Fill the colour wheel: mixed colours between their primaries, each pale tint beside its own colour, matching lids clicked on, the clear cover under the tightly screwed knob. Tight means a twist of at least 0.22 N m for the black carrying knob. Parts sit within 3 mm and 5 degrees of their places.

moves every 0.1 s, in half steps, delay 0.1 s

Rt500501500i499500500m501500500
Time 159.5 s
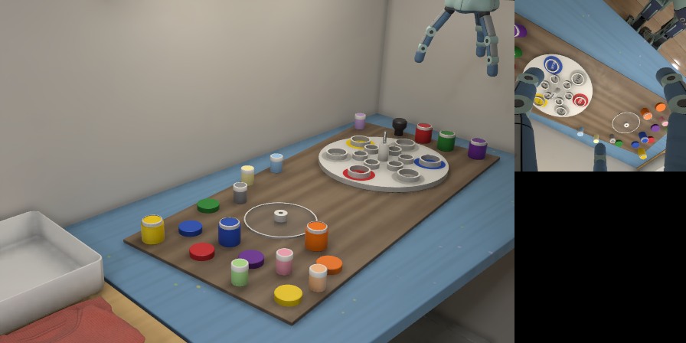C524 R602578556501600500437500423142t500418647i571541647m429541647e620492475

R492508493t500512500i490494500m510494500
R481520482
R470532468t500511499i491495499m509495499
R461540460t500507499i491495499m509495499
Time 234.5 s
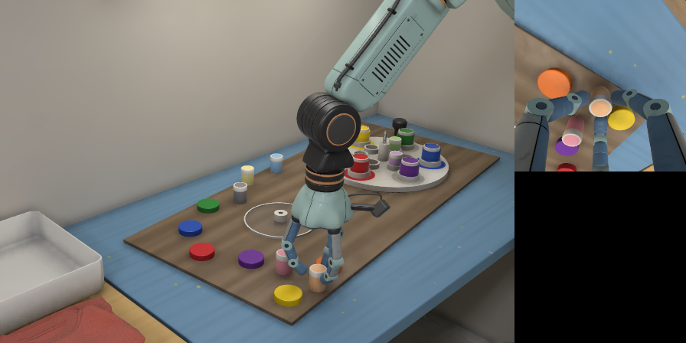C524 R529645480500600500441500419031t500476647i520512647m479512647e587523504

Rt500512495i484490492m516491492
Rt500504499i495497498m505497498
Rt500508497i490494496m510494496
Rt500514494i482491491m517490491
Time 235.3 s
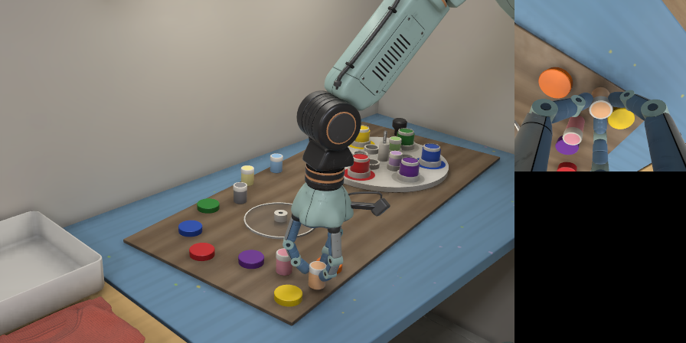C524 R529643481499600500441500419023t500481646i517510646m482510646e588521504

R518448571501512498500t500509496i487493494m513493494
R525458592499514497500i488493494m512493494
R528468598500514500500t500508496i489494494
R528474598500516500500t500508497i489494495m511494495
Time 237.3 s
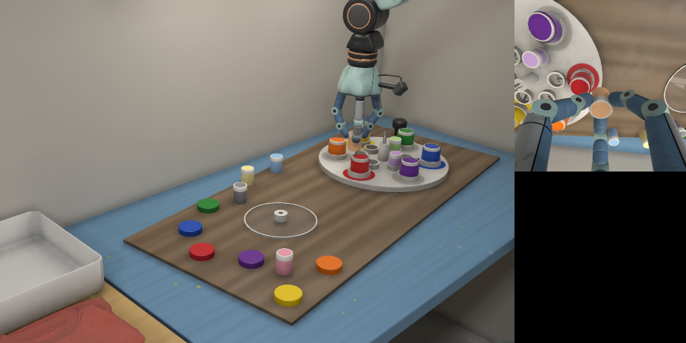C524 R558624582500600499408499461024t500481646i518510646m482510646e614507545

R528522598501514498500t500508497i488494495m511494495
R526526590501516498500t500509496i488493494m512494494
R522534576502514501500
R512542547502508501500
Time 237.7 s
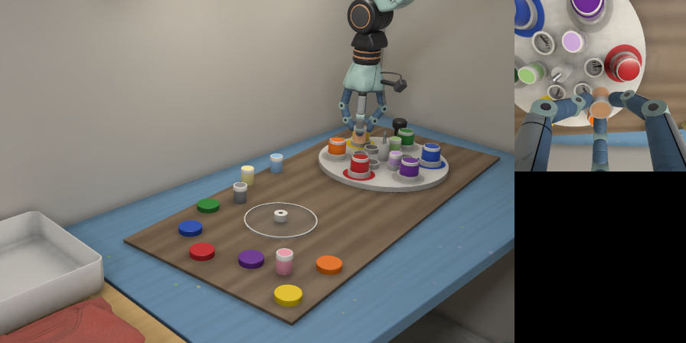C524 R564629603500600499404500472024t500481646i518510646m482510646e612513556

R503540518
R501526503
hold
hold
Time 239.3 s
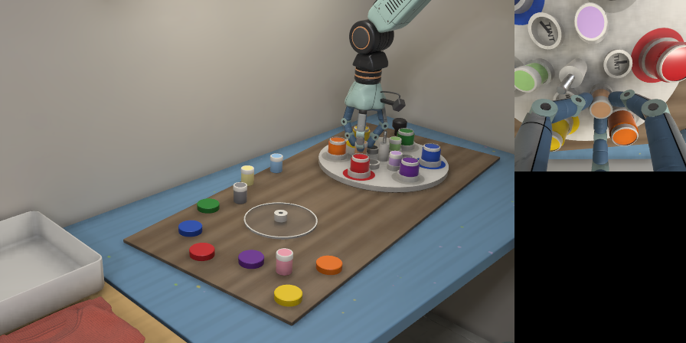C524 R566642610500600500403500475024t500481646i518510646m483510646e609520563

Rt500499500i501501500m499501500
Rt500497500i503501500m497502500
Rt500494500i505502500m496502500
Rt500492500i506503500m494503500
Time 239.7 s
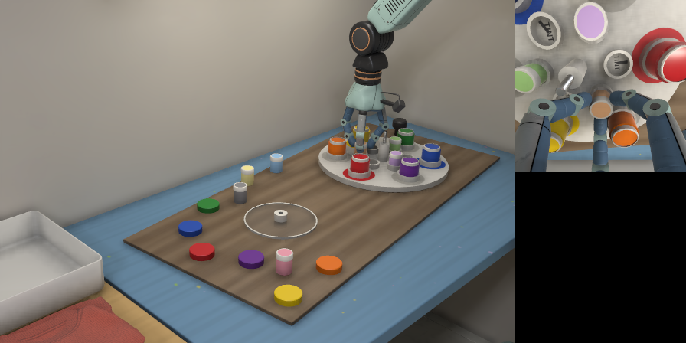C524 R566642610500600500403500475029t500479646i520511646m480512646e609521563

Rt500494500i504503500m496502500
hold
hold
hold
R494474499
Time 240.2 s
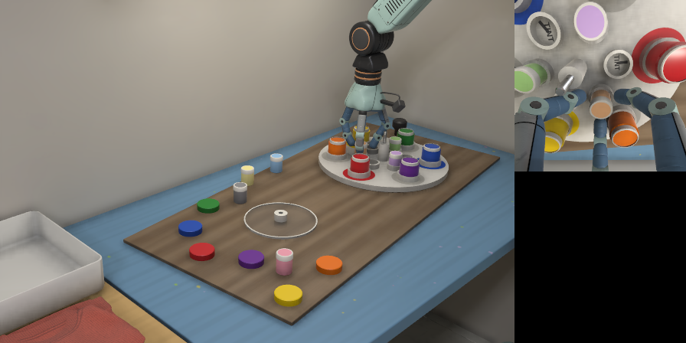C524 R566642610500600500403500475040t500472646i524514646m476514646e609521563

R482450494t500499500i501501500m499501500
R451450485
R418466477
R400478473m499500500
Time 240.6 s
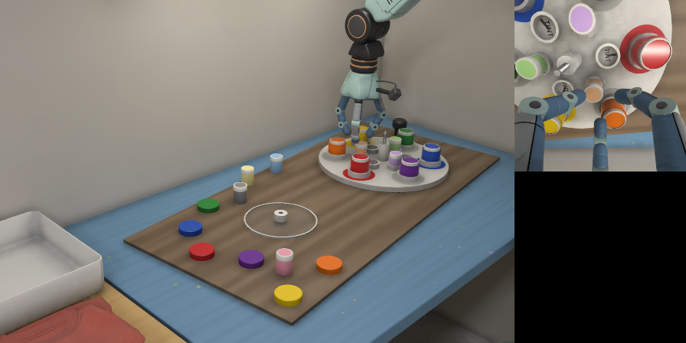C524 R561634608500600500403500475042t500471646i525515647m475514646e609518560

R398484472
R398496472
R401508471
R406516474
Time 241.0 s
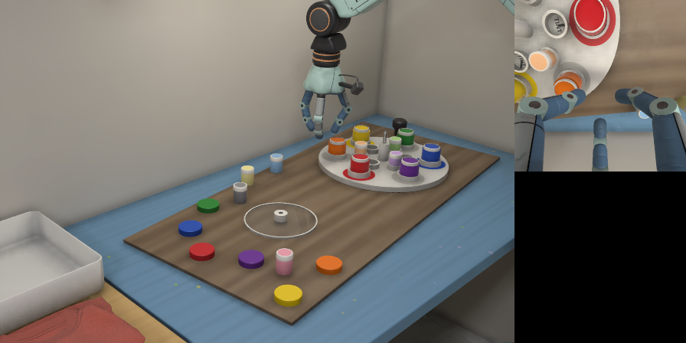C524 R539631603500600500403501475043t500471646i525515647m475515646e599525558

R414516477
R432514481
R451512485
R475506492
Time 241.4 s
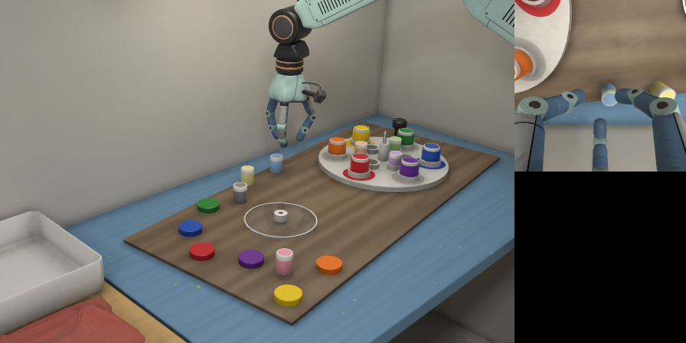C524 R520634598501600500403501475043t500471646i525515647m474515646e588538557

hold
hold
hold
hold
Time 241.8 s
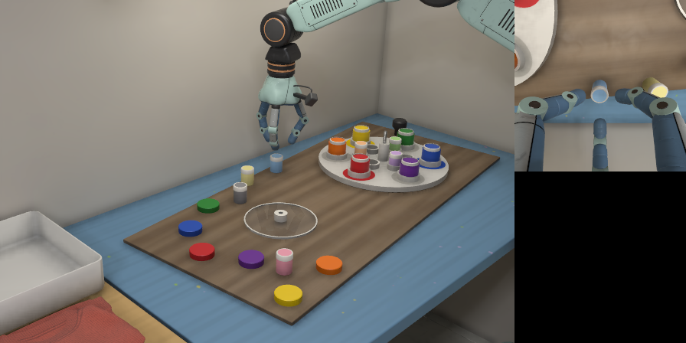C524 R517635597500600500403500475043t500471646i525515647m474515646e587540556

hold
hold
R501500503
hold
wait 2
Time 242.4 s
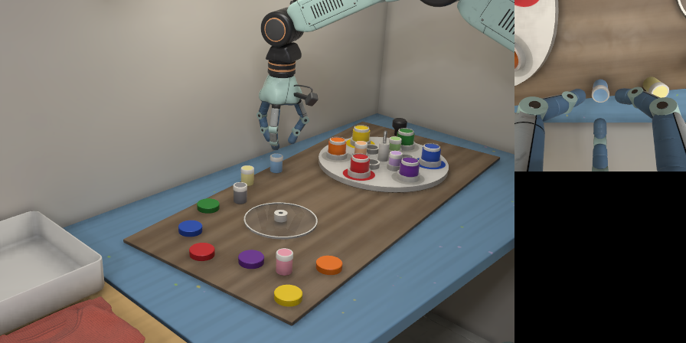C524 R517635597500600500403500475043t500471646i525515647m474515646e587540557

B500501500
B501507500
B502515500
B503523500
B504528501
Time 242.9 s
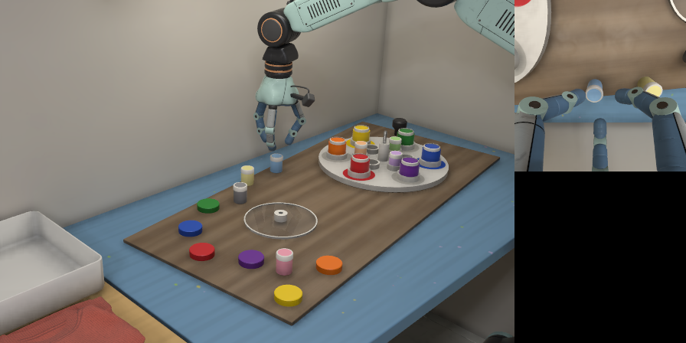C524 R514635594500600500403500475043t500471646i525515647m474515646e584540555

B504531501
B504530500
B504527500
B503523501
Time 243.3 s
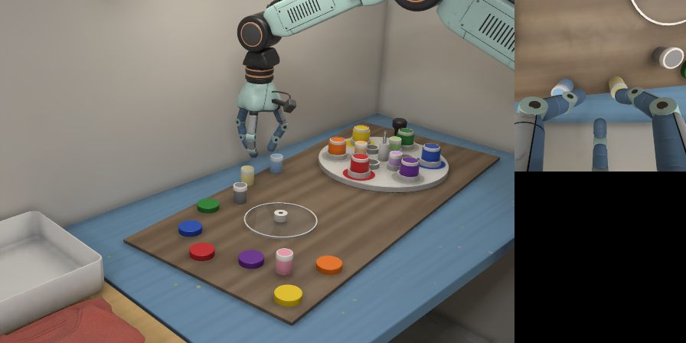C524 R504635585500600500403500475043t500471646i525515647m474515646e575540545

B502516501
B501508500
hold
hold
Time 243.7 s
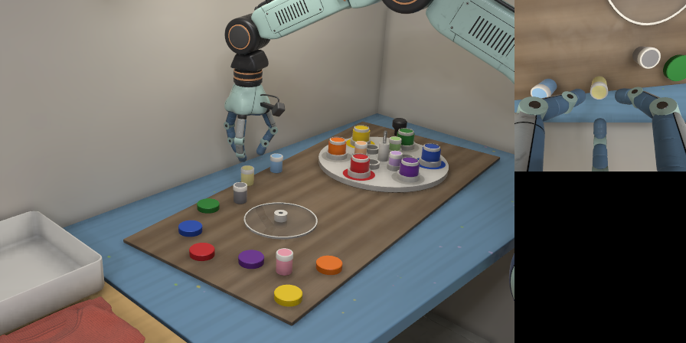C524 R499635580500600500403500475043t500471646i525515647m474515646e569540540

hold
hold
R498504499
R501520498
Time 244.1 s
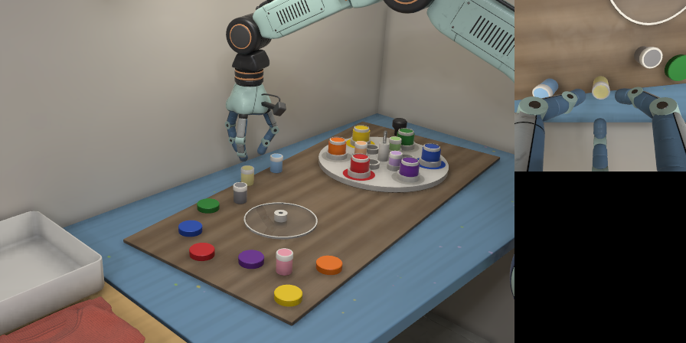C524 R500635581500600500403500475043t500471646i525515647m474515646e569540540

R499538497
R499544497
R500540500t500505500i495497500m505497500
R500526500t500502500i496498499m504498499
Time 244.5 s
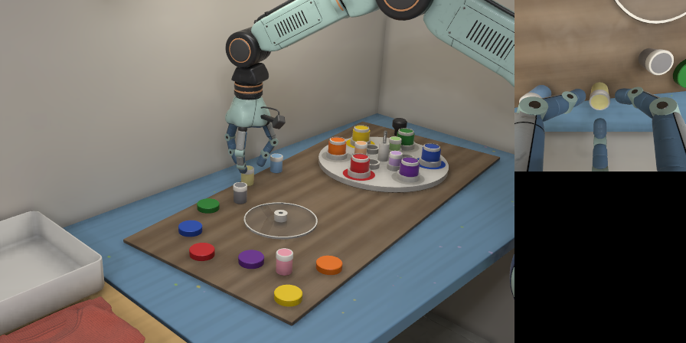C524 R500643580500600500403500475043t500471646i525515647m474514646e568543541

R500514500t500511496i485491494m515492494
R500506500t500504500i496497500m504498500
Rt500502501
Rt500503500i495497499m504497499
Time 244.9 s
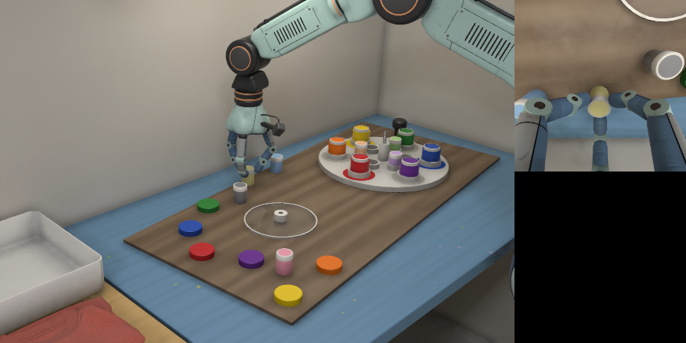C524 R500645580500600500403500475027t500477645i518510645m482510645e567545541

Rt500514493i481489488m519489489
Rt500523486i471483478m529483478
Rt500523486i472484479m528484479
R500496500m527485480
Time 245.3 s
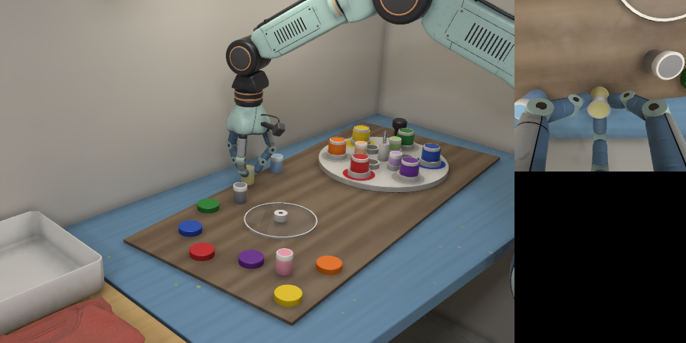C524 R500645580500600500403500475022t500479644i516509644m484509644e567545541

R502474501t500522488m527485481
R507450504500502500500i473483480
R532442517500514500500
R558444532498528499500
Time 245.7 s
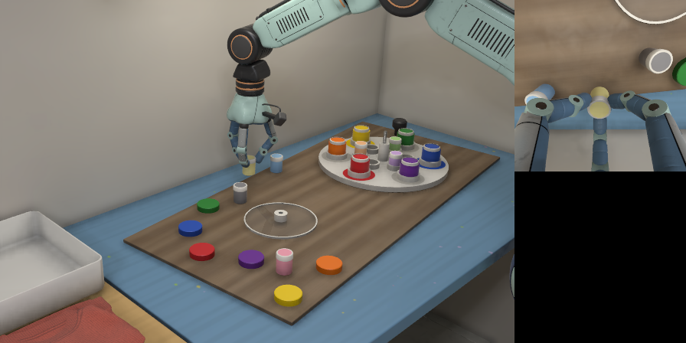C524 R501638581500600500403500477022t500480644i516510644m484509644e569542541

R577454543498534499500
R585466546500534500500
R585470546500534500500
R586470547499534497500
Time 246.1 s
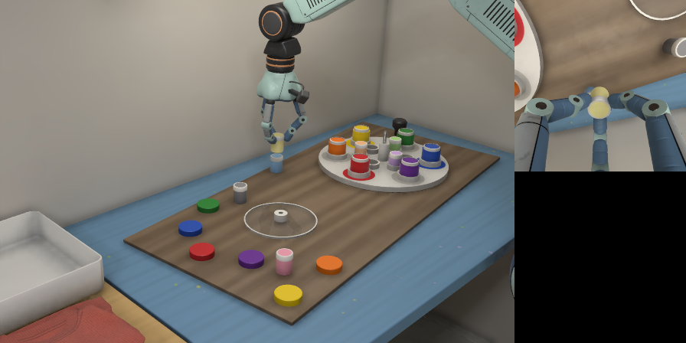C524 R518629590499600500400499502022t500480644i516510644m484509644e579529543

R585472548499534497500
R587476549501534498500
R590490549500534500500
R589504546498534499500
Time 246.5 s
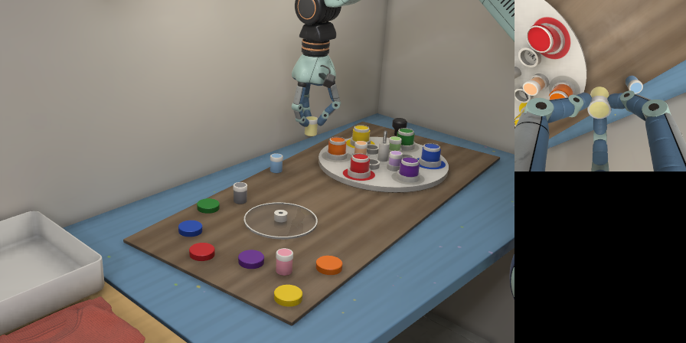C524 R540624602499600500405499531022t500480644i516510644m484509644e592520546

R588512548499534497500
R589516550501534498500
R587516549500534500500
R586518547500534500500i474482480
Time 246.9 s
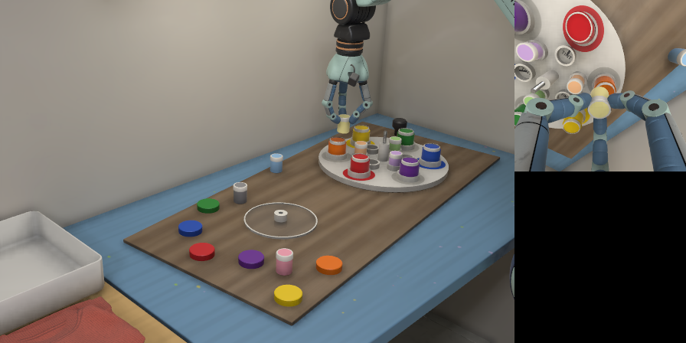C524 R557626611500600500414500552022t500480644i516510644m484509644e598518550

R579526543501534498500
R567534535501532498500
R541540522501520498500
R514540508
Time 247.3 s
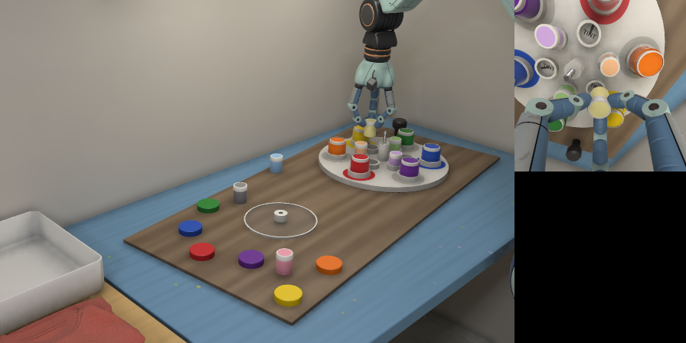C524 R573633619500600500430500571022t500480644i516509644m484509644e604519555

R502526501
R501508498500500500500
hold
hold
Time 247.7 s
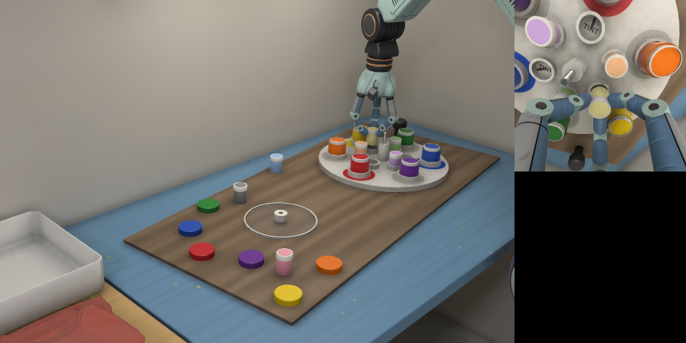C524 R574637619500600500430500572022t500480644i516509644m484509644e603522558

R499500502
R501504503
R502510504
R502512501
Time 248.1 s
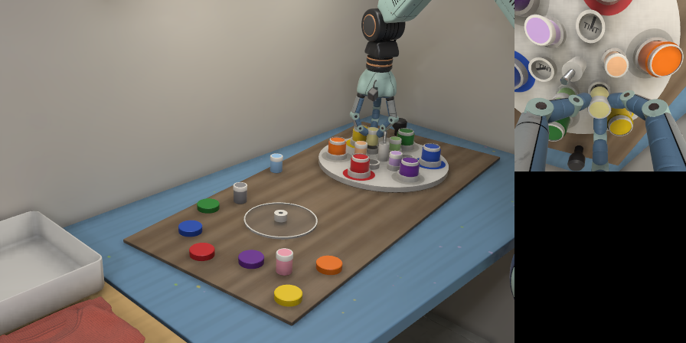C524 R574638620500600500430500572022t500480644i516509644m484509644e603522558

R500510500
R500510500
R500512500
R500512500
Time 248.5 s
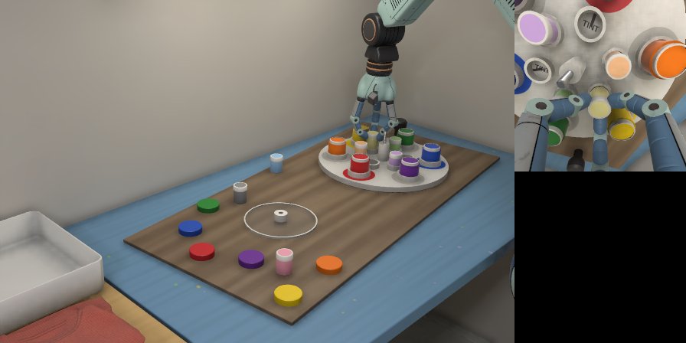C524 R574640620500600500430500572022t500480644i516509644m484509644e603523559

R500512500
R500508500t500515493i482487488m518490489
R500504500t500504499i495497498m505497498
Rt500499500i501501500m499501500
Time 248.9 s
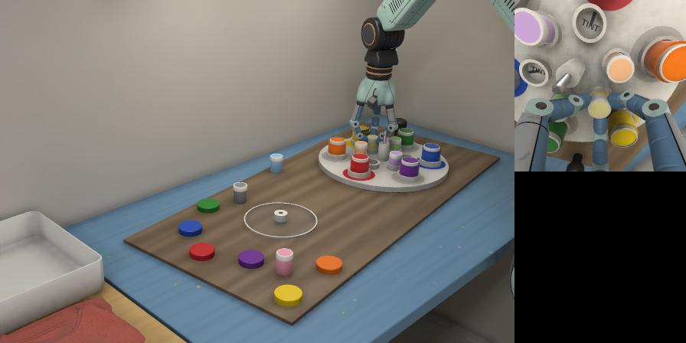C524 R574642620500600500430500572023t500479644i517509644m484509644e602524560

Rt500497500i502502500m497502500
Rt500496500i503502500m496502500
hold
Ri504502500m497502500
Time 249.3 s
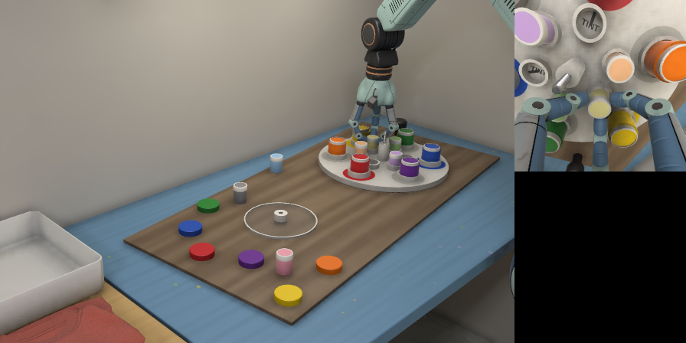C524 R574642620500600500430500572030t500475645i519511645m481511644e602525560

Rt500497501i505502501m496502501
Rt500497501i505503501m495503501
Rt500496501m496502502
Ri502502501m497502502
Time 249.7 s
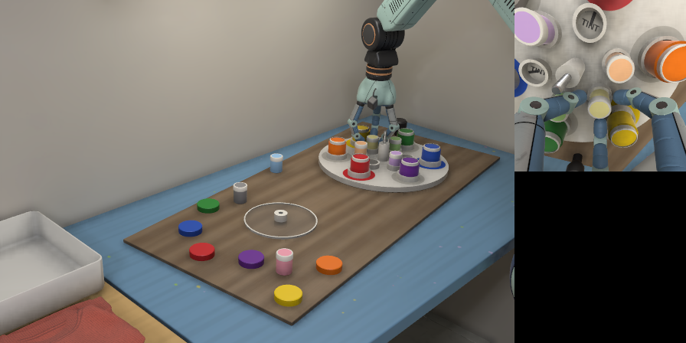C524 R574642620500600500430500572039t500472646i524514645m476514645e602525560

Rt500498501i502501501m498501501
hold
R498494499
R492470498
R477452491500496500500
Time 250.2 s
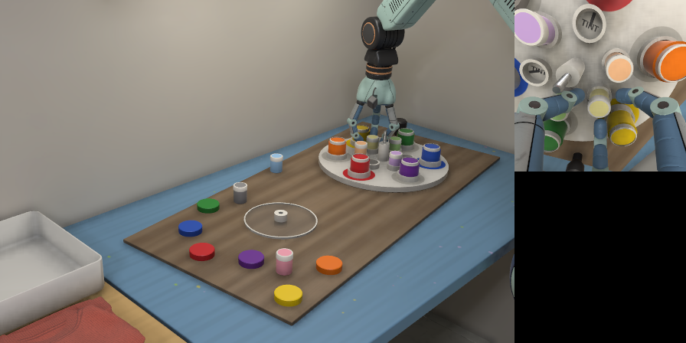C524 R574641620500600500430500572045t500470647i526515646m474515646e602524559

R444458476500484500500
R416472466500476500500t500501500i499500500
R403484463500472500500m501500500
R401488462500470500500
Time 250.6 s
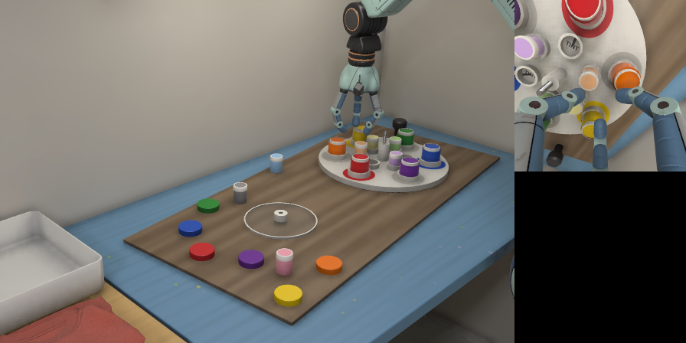C524 R557632614500600500420500559044t500470647i526515646m474515646e597522553

R403494463500470500500
R403500463500472500500
R404510462499472502500
R404516462499470502500
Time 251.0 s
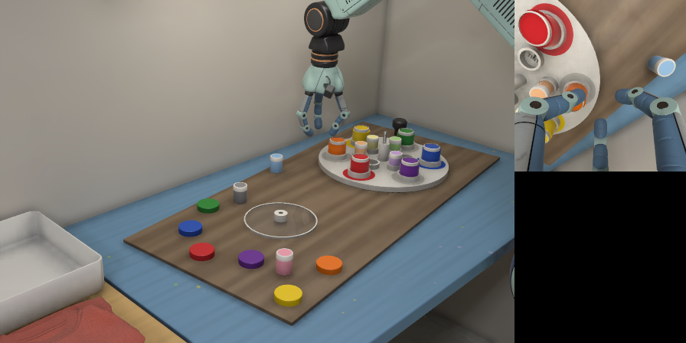C524 R539632607501600500410500543043t500471647i525515646m475515646e590526551

R411520466500470500500
R420518471500474500500
R437514477499486502500
R459508483
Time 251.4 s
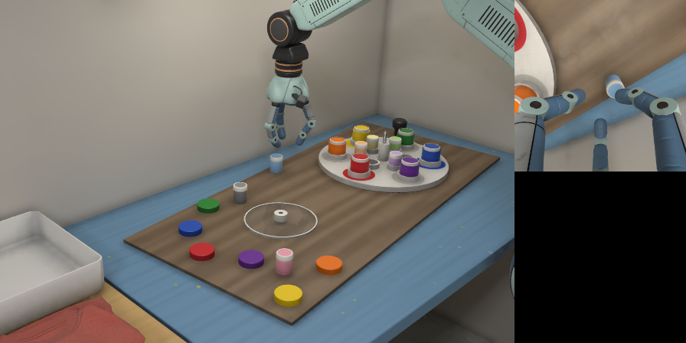C524 R520636600501600500403501524043t500471647i525515646m475515646e580535549

R480504490
hold
hold
R500516500
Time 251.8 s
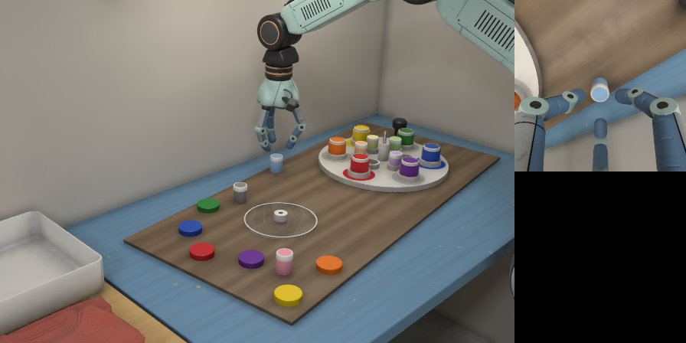C524 R516637598500600500403500524043t500471647i525515646m475515646e577538549

R501532498
R501536498
R503532499t500505500i495497500m504497500
R500522500i492495500m508495500
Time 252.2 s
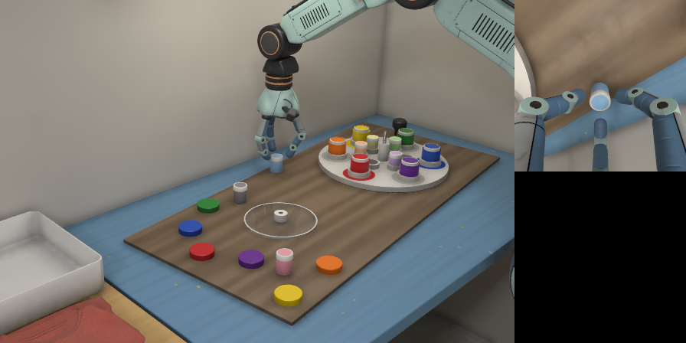C524 R516643598500600500403500524043t500471647i525515646m475515646e576540549

R500512500t500505500i496497500m504497500
Rt500505500i496497500m504497500
Rt500503500i499499500m501499500
Rt500507497i490495496m510495496
Rt500515493i480488489m520488489
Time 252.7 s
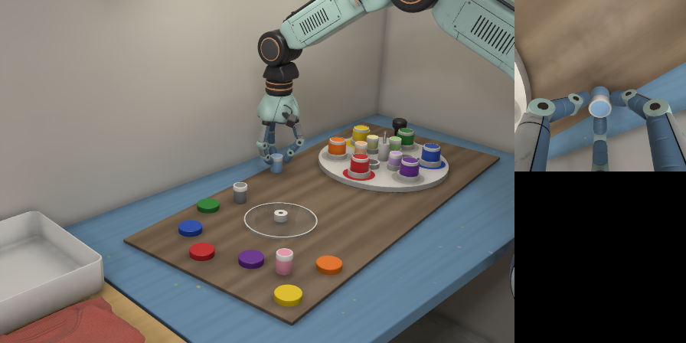C524 R516645598500600500403500524028t500478647i519511647m481511647e575541550

Rt500520490i474485484m526485484
hold
R500496500i477487486m524487486
R504474500t500518491i478488487m523487486
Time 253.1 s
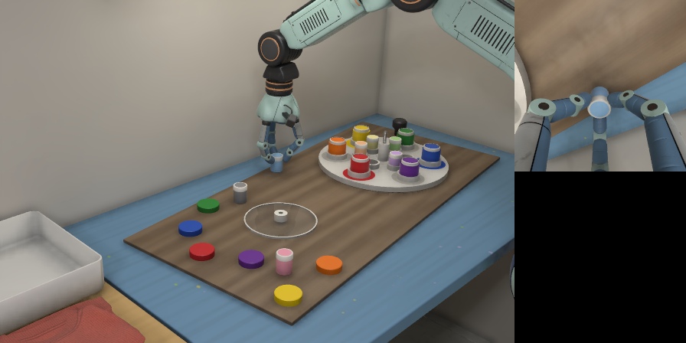C524 R516645598500600500403500524023t500480646i516509645m483509646e575541550

R513450501i479488487m522488487
R542436504500492500500t500517491
R569436509500482500500t500517492i479489488
R584440511500478500500m521488487
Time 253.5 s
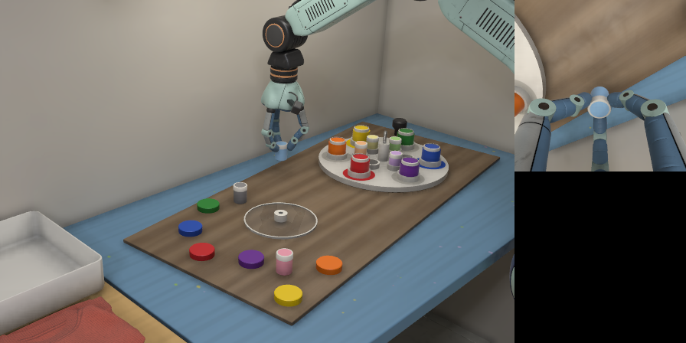C524 R520636598500600500402500521023t500480646i516509645m483509646e579534548

R590444509500478500500m521487487
R590446509501478498500
R590446509499478497500
R592454510499478497500
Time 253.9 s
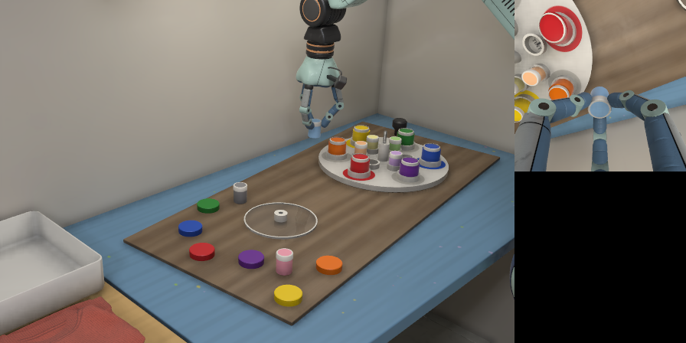C524 R540623600499600501400499505023t500480646i516509646m483509646e592519545

R595464512498478499500
R598484512500478500500
R601506511501478498500
R602516512499480497500i480488488m521488487
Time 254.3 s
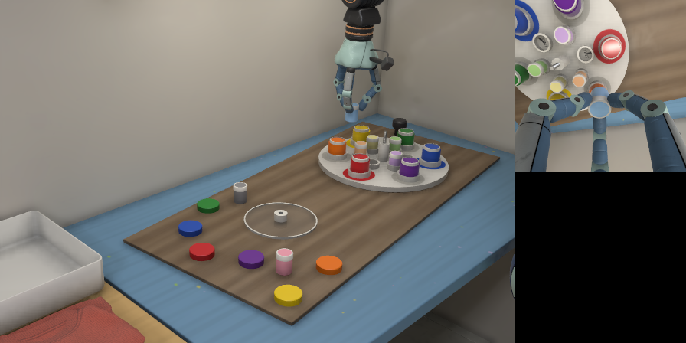C524 R561616602499600500401499488023t500480646i516509646m483509646e604509541

R602518512499480497500
R602522512501478498500
R594528510501478498500
R566552507501478498500
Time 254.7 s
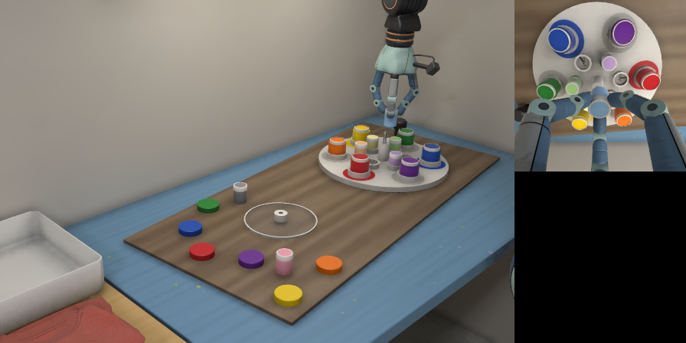C524 R583620604499600500404499472023t500480646i516509646m483509646e612506541

R532572505501480498500
R511568502
R503550499
R499526497
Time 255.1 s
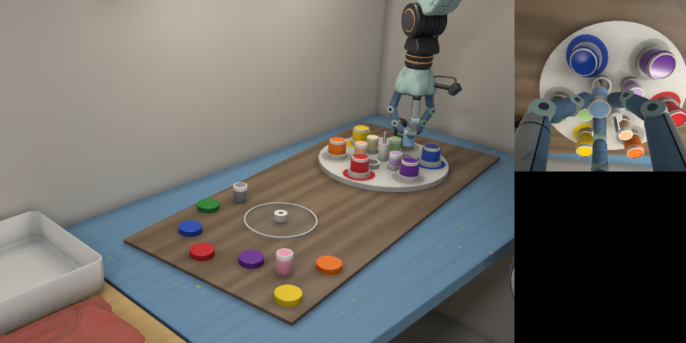C524 R593633605500600500409500459023t500480646i516509646m483509646e612509548

R498508499
hold
hold
R500500500500498500500
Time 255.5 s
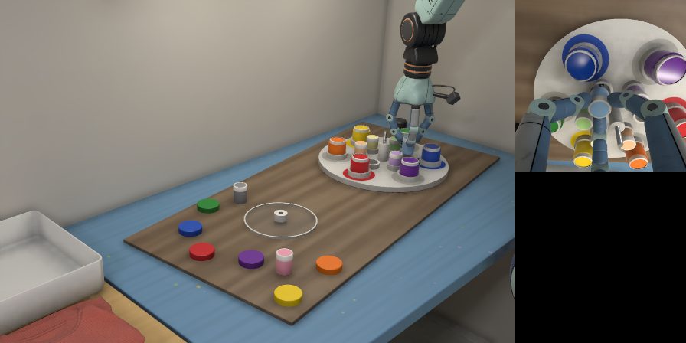C524 R592637605500600500409500459023t500480646i516509646m483509646e612511549

R498504499
R496508495
R496508495
R498510499
